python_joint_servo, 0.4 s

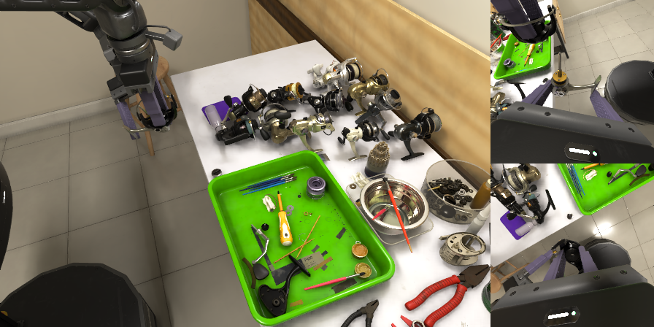R joints -46 46 -23 77 0 65 44, 541 67 216, 5 6 -100, -27 -96 -8, 33. L joints 21 31 2 105 32 53 23, 507 160 114, 8 -71 -70, -88 28 -38, 87. Torso joints 525. Camera 554 -554 660, 17 67 -72, 94 -33 -8
right.servo_j([-0.808, 0.796, -0.402, 1.338, 0.008, 1.142, 0.769])
right.gripper.move(0.033)
left.servo_j([0.358, 0.550, 0.033, 1.825, 0.552, 0.919, 0.398])
left.gripper.move(0.087)
torso.move(0.525)

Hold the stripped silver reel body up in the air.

right.servo_j([-0.892, 0.834, -0.397, 1.289, 0.035, 1.158, 0.938])
right.gripper.move(0.000)
left.servo_j([0.436, 0.549, -0.038, 1.847, 0.634, 1.022, 0.583])
left.gripper.move(0.078)
